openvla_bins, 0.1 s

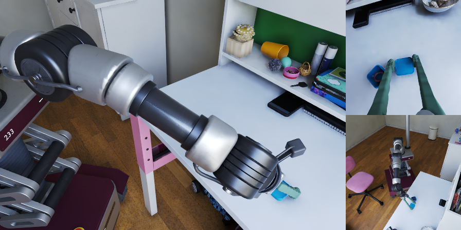R 249 155 586, 54 30 78, 58 53 -61, 53. Camera 521, -1 -76 -65

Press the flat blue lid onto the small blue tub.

128 125 126 128 131 129 117
